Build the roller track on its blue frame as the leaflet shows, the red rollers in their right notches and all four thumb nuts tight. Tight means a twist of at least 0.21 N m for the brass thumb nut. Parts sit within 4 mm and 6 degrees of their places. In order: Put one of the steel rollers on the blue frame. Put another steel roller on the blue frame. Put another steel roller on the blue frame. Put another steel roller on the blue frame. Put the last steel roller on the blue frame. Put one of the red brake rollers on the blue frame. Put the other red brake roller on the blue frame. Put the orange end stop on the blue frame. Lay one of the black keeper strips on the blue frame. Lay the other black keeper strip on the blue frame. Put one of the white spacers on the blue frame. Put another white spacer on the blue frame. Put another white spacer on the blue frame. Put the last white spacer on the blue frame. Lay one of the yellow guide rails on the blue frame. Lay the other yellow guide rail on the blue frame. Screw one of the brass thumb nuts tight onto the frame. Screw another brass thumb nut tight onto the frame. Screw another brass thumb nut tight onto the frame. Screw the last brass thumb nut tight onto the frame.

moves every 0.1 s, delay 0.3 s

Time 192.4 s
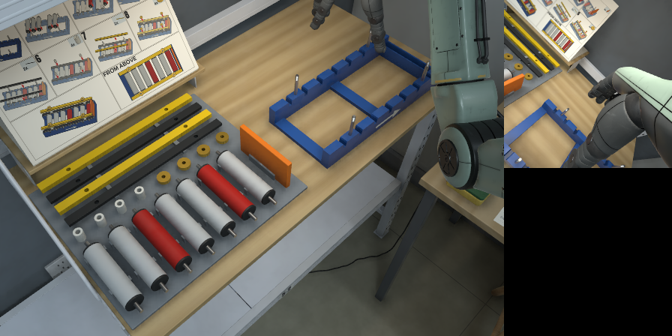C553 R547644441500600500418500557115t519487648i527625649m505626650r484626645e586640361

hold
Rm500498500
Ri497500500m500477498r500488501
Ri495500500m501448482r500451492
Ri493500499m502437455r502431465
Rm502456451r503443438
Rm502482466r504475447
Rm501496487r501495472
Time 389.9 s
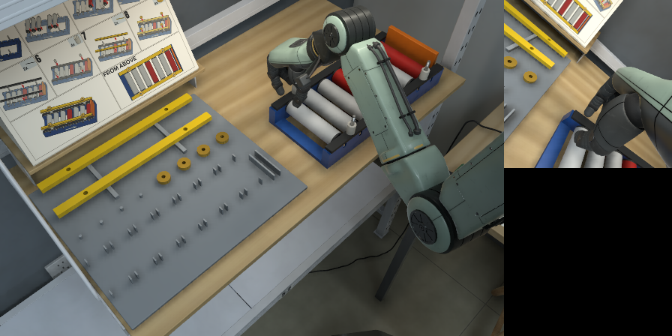C553 R517682436505600503433501574016t520532649i520581650m508552589r486548580e576658345

R450507483
R449507483501500500500
R449507482
R449507483
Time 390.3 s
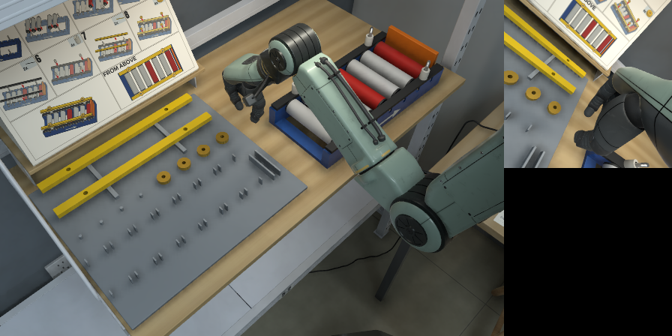C553 R494685428505600504433501574016t520532649i520581650m508552589r486548580e568657346

R449507483
R450507483
R450507483501499500500
R452507484
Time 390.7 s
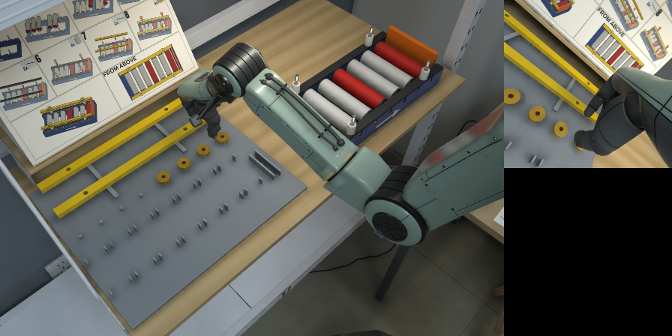C553 R471689420506600505433501574016t520532649i520581650m508552589r486548580e557654348

R456506485
R464505488501500501500
R474503491
R487501496
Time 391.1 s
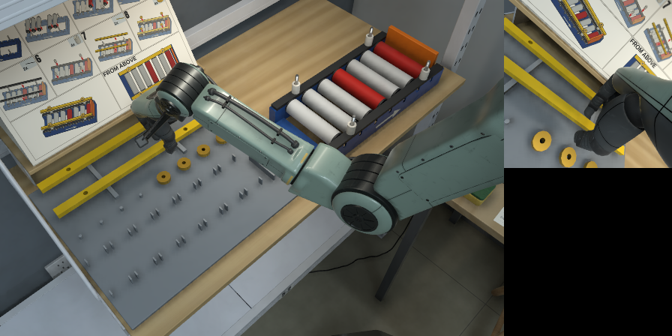C553 R449692413507600506432501574016t520532649i520581650m508552589r486548580e543648349

R496500499
hold
hold
hold
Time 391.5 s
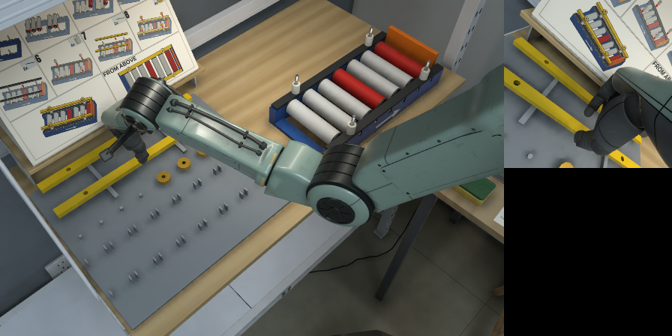C553 R437694408507600506432500574016t520532649i520581650m508552589r486548580e535643349

hold
R501505501
R501510501
R501513501499500500500
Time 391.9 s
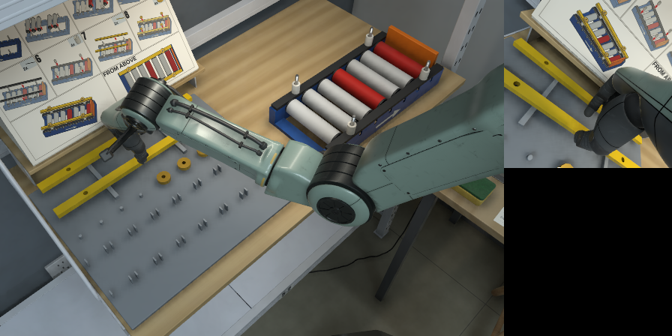C553 R437694408506600506432500574016t520532649i520581650m508552589r486548580e535643349

R501513501
R501511501
R500509500
R500504500
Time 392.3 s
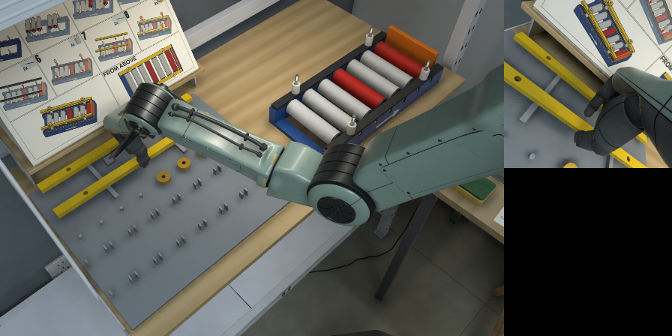C553 R437698409506600506432500574016t520532649i520581650m508552589r486548580e535643350

hold
hold
hold
Rt500504500i501496500
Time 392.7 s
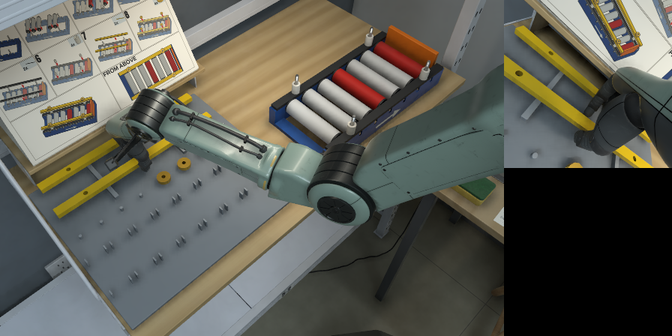C553 R437701409506600506432500574016t520532649i520581650m508552589r486548580e535643350

Rt500505500i501494500
Rt500505500
Rt499504500i500495500
Rt499504500i500495500
Rt500499500i501494500
Rt500503499i500496499
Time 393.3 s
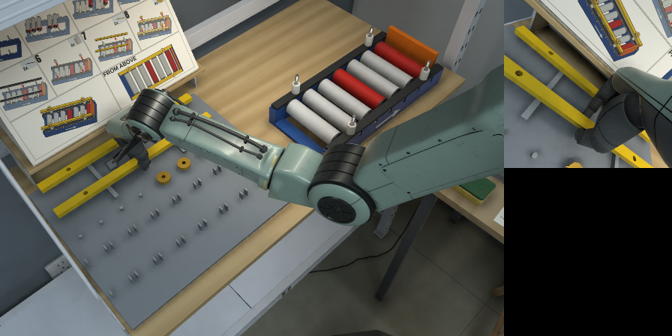C553 R437701409506600506432500574009t520536649i521576650m508552589r486548580e535643350

Rt501508498i501493498m500500497r500501497
Rt501511497i501493497m500500496r500500496
hold
R500494500t501511497i502491497m500500496r500500497
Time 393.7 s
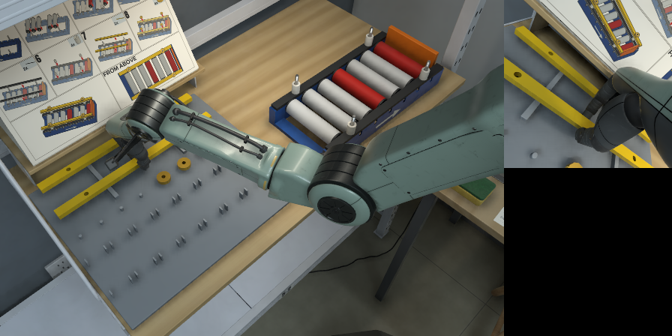C553 R437701409506600506432500574007t519536649i521572651m508552590r486548580e535643350

R500484500m500500496r500500497
R505474503t501510498m500500496r500500497
R514469508i501490497m500500496r500501497
R527473515m500500496r500501497
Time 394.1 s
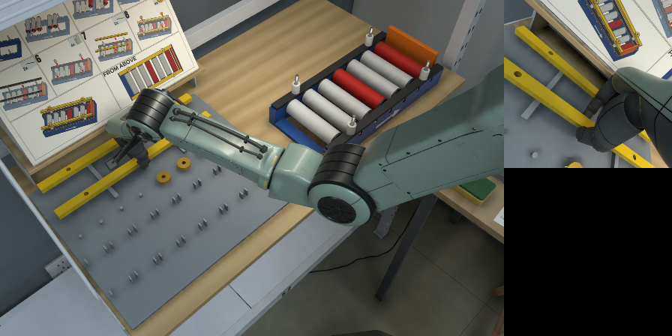C553 R437701409506600506432500574005t520538648i521573650m508553585r486548575e535643350

R539482523
R546489527m500500497r500501497
R548491528
R547491527m500501498r500501498
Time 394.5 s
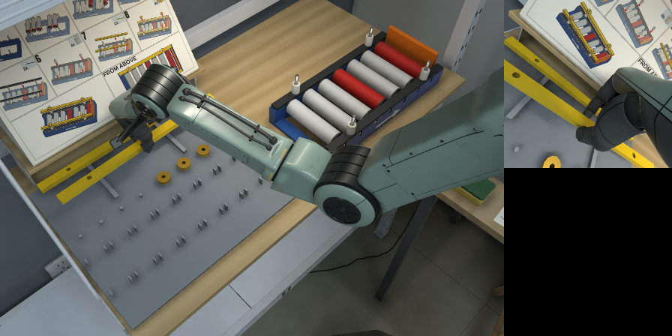C553 R443689413506600506432499574005t520539649i522573650m508553580r486549571e539645350

R546490527500501499500
R546490527
R547491527
R547491528
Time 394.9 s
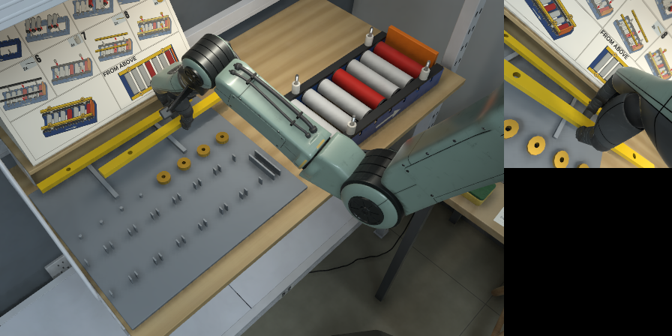C553 R464684424506600506432500574005t520538649i521573650m508553577r486550568e551650352

R547490528
R546490527
R546490527
R546491527500501500500
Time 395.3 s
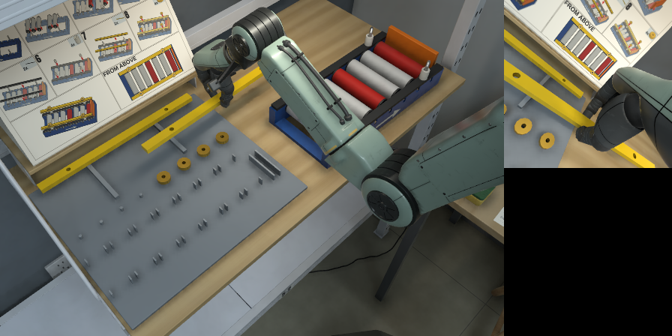C553 R484680437506600506433500574006t520538649i521573650m508554576r486551568e559652355

R547493527
R547496527
R547498528
R547500528
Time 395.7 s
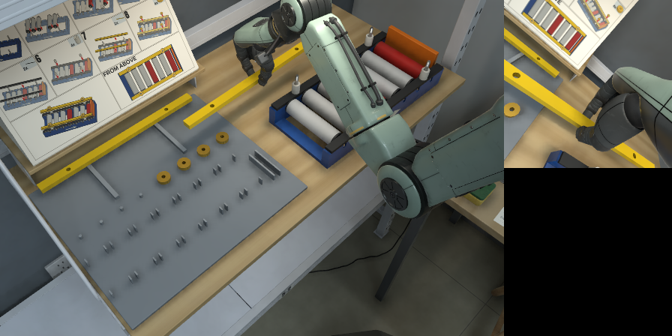C553 R505676449506600506433500574006t520538649i521573650m508554576r486551568e566653359

R547500527
R546501526500501499500
R543500525
R537501521
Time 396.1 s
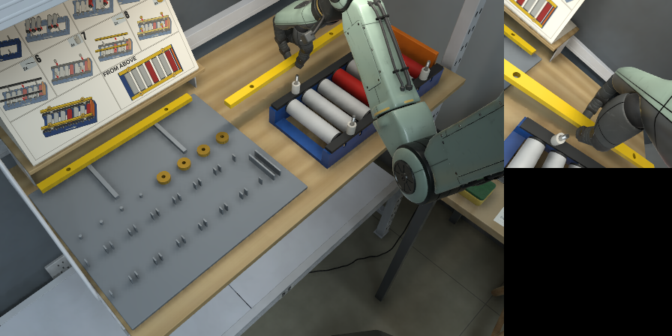C553 R526675461505600505433500574006t520538649i521573650m508554576r486551568e573652364

R530501517
R519501511
R508500505
hold
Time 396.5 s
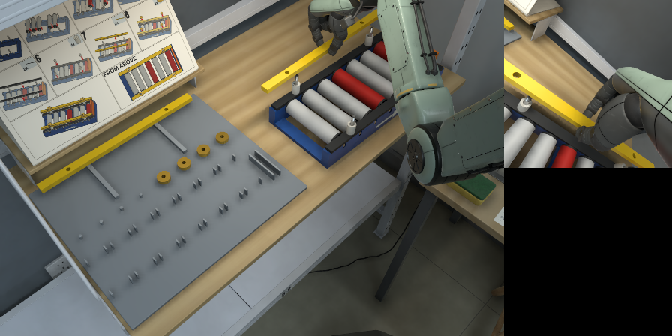C553 R544675472506600505434500575006t520538649i521573650m508554576r486551568e578649371

hold
hold
hold
R500502500499502499500
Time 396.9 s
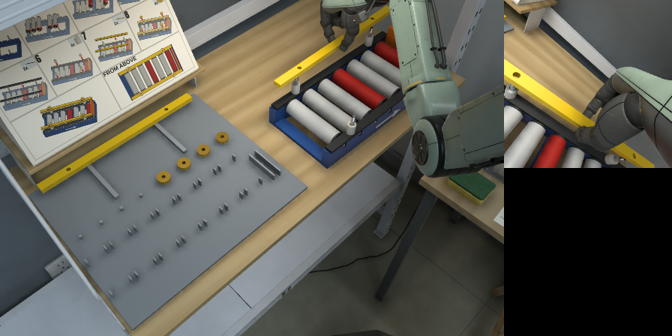C553 R550676475506600505434500575006t520538649i521573650m508554576r486551568e580649373

R500504500499503499500
R500504500
hold
hold
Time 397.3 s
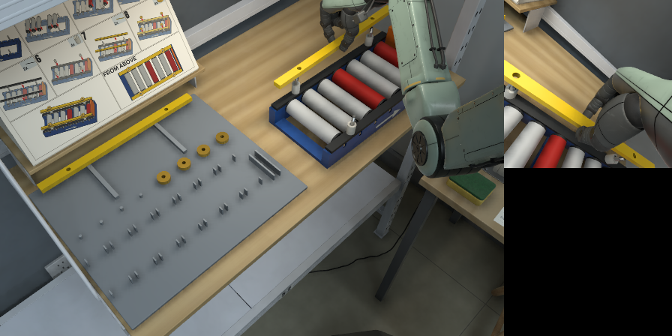C553 R550676475507600505435501576006t519538649i521573650m508554576r486551568e580649373

R500500500
Rt502510497r500501499
hold
hold
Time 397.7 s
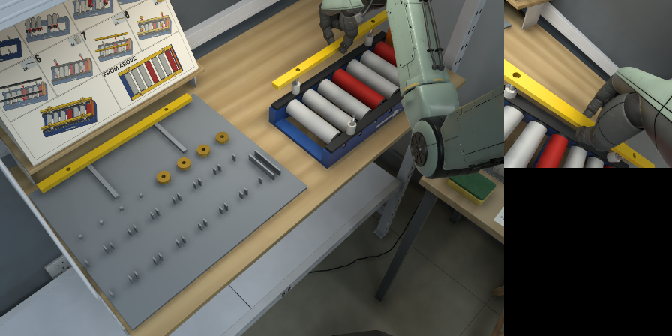C553 R550677475507600504436501577006t520538649i521573650m508554576r486551568e580649372

R500499499499501500500
hold
R500501500
R500503500
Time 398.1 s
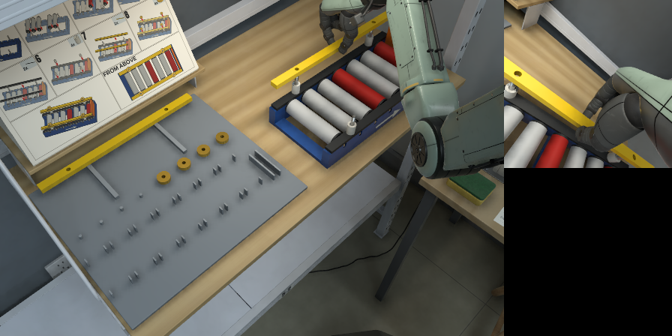C553 R549678475507600504436501577006t520539649i521573650m508554576r486552567e580649372

R500504500
R500504500
R500503500
hold
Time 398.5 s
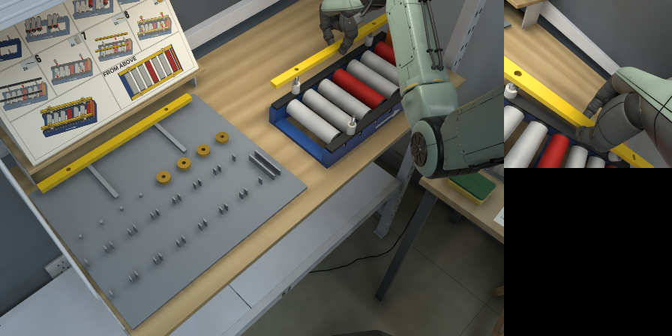C553 R550678475507600503437502577006t520539649i521573650m508554576r486552567e580649372

hold
R500499500
R500496499
R500496500
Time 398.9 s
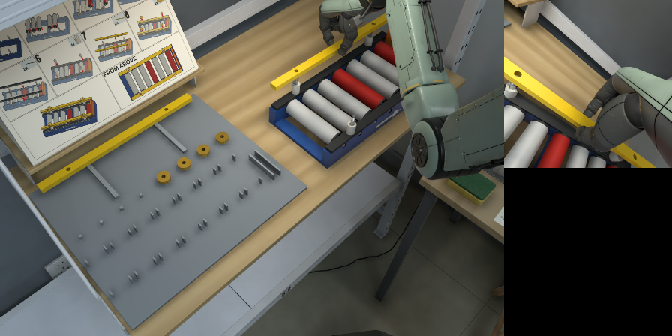C553 R549679475507600504437502577006t520539649i521573650m508554576r486552567e580649372

R500497500
hold
hold
R500500500501499500500
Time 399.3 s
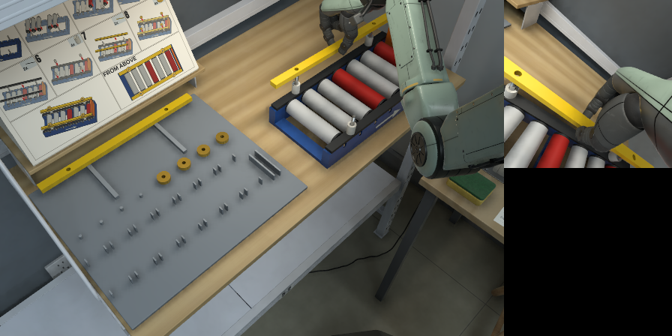C553 R549678475507600503437502577006t520539649i521573650m508554576r486552567e580649372

R500500500502498501500
R501501500
R501503500500499500500
R500504500
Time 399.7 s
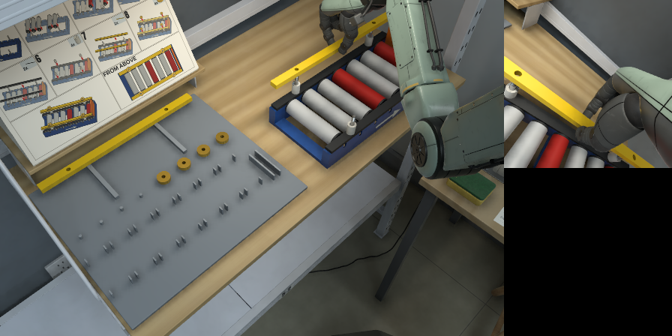C553 R549678475507600504436501577006t520539649i521573650m508554576r486552567e580649372

R500504500
R500503499
hold
hold
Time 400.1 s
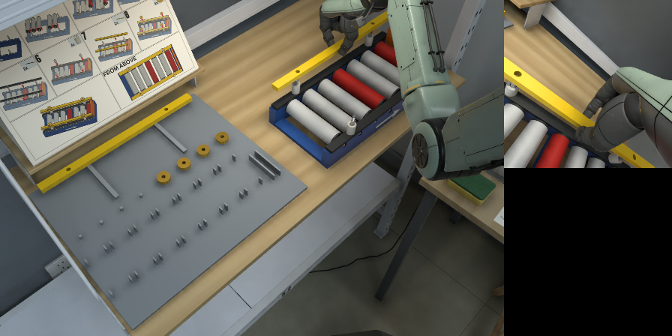C553 R550679475507600505435501576006t520539649i521573650m508554576r486552567e580649372

hold
R500506501
R500512501
R500513500
R500510500
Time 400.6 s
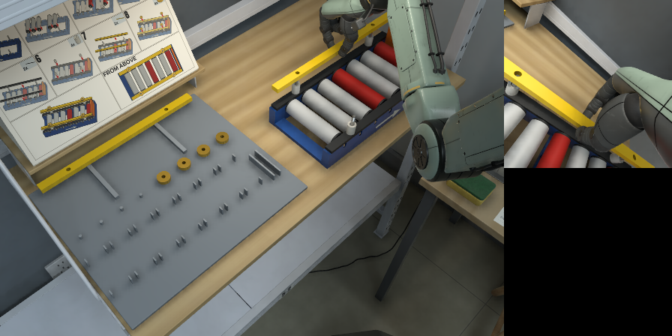C553 R550680475507600505435501576006t520539649i521573650m508554576r486552567e580649371

R500505500
hold
hold
Rt501505499i501495499
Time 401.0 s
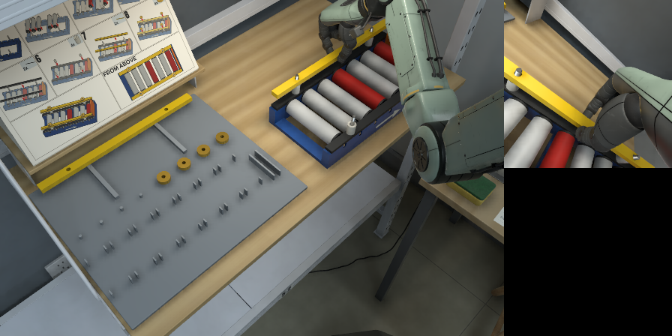C553 R550685475507600505435501576006t520539649i521573650m508554576r486552567e580650370

Rt500499500i500499500
R500499500i500501500
R500498500
R500498500t500500499i500501500
R500496500t500499500i500501500
